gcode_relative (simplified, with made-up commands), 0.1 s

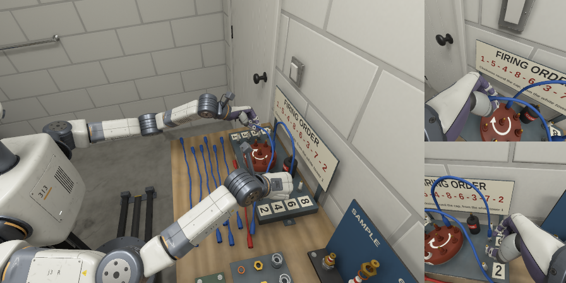R 819 -47 984, 11 57 -82, 99 -12 5, 15, tips 14 26 124, 17 67 126, 6 44 74, -10 40 66, -22 39 60. L 824 191 1013, 55 -48 -68, -66 -75 0, 0, tips 12 -41 122, 17 -49 123, 7 -45 62, -10 -44 55, -22 -42 50. Base. Camera 630 -478 1580, 1 74 -67, 99 -10 -10

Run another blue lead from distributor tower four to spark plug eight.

T1 G91 G1 X-5.9 Y0.2 Z0.0 A-3.4 B-0.1 C1.0 S14.9
T2 G91 G1 X-12.6 Y1.4 Z2.4
T2 M100 (thumb) 0.5 -2.5 -2.0
T2 M100 (index) 1.1 3.0 -2.5
